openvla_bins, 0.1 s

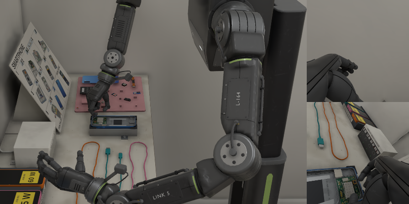R -190 43 1819, 4 90 43, -69 33 -64, 16, tips 14 19 91, 14 58 92, 5 36 63, -9 34 56, -18 32 50. L -226 130 1255, -42 -59 69, 85 0 52, 81, tips 13 10 103, 18 -89 104, 3 -89 105, -11 -90 102, -24 -88 86. Base. Camera 971, 3 -88 -48

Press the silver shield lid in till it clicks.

128 129 128 126 138 133 47 128 129 128 128 129 128 128 129 128 128 128 128 128 128 128 128 128 128 128 128 128 255 128 128 128 128 128 128 128 128 128 128 128 128 128 128 128 128 128 128
